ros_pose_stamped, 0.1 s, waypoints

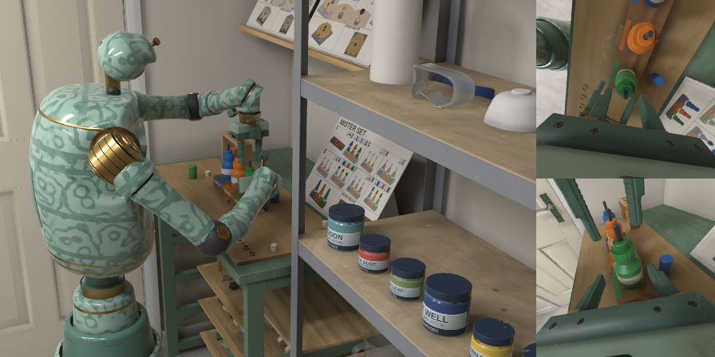R 465 149 104, -4 93 -37, 100 4 0, 74. L 469 183 178, -1 0 -100, 95 30 -1, 46. Base. Camera 102 -1835 873, 19 92 -35, 98 -21 0
right_pose: {position: {x: 0.4653, y: 0.1495, z: 0.1045}, orientation: {x: -0.576, y: -0.596, z: -0.387, w: 0.404}}
right_gripper: {position: 0.0742}
left_pose: {position: {x: 0.4688, y: 0.1830, z: 0.1784}, orientation: {x: -0.592, y: -0.806, z: 0.002, w: 0.003}}
left_gripper: {position: 0.0459}
base: {forward: 0.0000, left: 0.0000, turn_left: 0.000}

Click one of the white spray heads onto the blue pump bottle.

right_pose: {position: {x: 0.4416, y: 0.1340, z: 0.1245}, orientation: {x: -0.605, y: -0.627, z: -0.337, w: 0.357}}
left_pose: {position: {x: 0.4513, y: 0.1969, z: 0.2184}, orientation: {x: -0.587, y: -0.810, z: 0.000, w: 0.003}}
left_gripper: {position: 0.0395}
base: {forward: 0.0000, left: -0.0001, turn_left: 0.000}
